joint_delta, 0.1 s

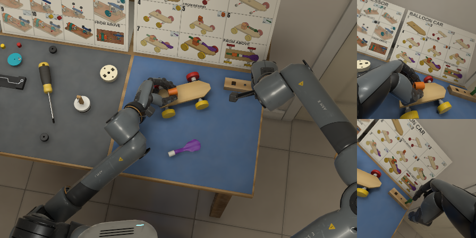R joints 115 68 -119 94 -87 40 -143, 626 -169 147, 2 -8 -100, 98 21 0, 18, tips 17 23 124, 26 70 125, 6 44 75, -13 40 67. L joints 5 21 -30 118 -3 -52 94, 588 71 53, 42 -70 -58, -86 -50 -1, 13, tips 18 -30 123, 25 -60 125, 6 -60 124, -14 -43 56. Torso joints 589. Camera 51 -93 1289, 35 9 -93, 26 -97 0

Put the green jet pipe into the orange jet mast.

R536396467472389575659501t500500500i500500500m500500500r500500500 L501500500497502500500487t502470487i499517493m500514494r500500500
